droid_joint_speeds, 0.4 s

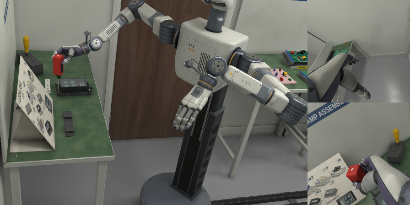R joints 85 114 -121 104 127 21 37, 403 -654 212, 88 24 -41, 27 -96 2, 36, tips 13 24 123, 22 74 126, 5 75 126, -12 76 122, -28 71 109. L joints 91 57 -70 120 68 -90 60, 523 219 376, 0 0 -100, -100 0 0, 96, tips 15 12 123, 21 -106 124, 4 -106 125, -13 -107 122, -28 -104 102. Torso joints 810. Base. Camera 1523 749 1130, -70 -48 -53, -63 76 14

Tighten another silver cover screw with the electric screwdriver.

[-0.06, 0.03, 0.08, 0.04, 0.06, -0.02, -0.05, 0.78, 0.000, 0.000, 0.000, 0.000, 0.000, 0.000, 0.000, 0.000, 0.000, 0.000, 0.000, 0.000, 0.000, 0.000, 0.000, 0.00, 0.01, 0.00, 0.01, 0.00, 0.00, 0.00, 0.00, 0.000, 0.000, 0.000, 0.000, 0.000, 0.000, 0.000, 0.000, 0.000, 0.000, 0.000, 0.000, 0.000, 0.000, 0.000, 0.000, 0.000, 0.000, 0.000]
